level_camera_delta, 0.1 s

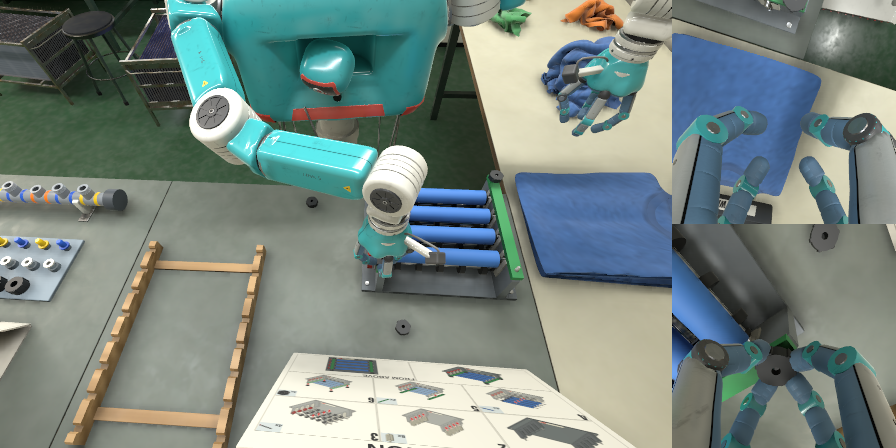R 63 542 288, -1 100 0, -99 -1 -11, 20, tips 0 -22 123, 13 0 121, 0 11 120, -16 0 122. L 435 416 500, -1 100 -1, -85 0 53, 38, tips 0 25 123, 26 0 123, 0 -26 123, -26 0 123. Base. Camera 1417, -3 83 56, 100 3 0

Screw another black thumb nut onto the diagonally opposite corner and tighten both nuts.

R506498502499524499485t500526485i476499484m498481487r531500478 L501501500500500500499t500500500i500500500m500500500r500500500 B500500500
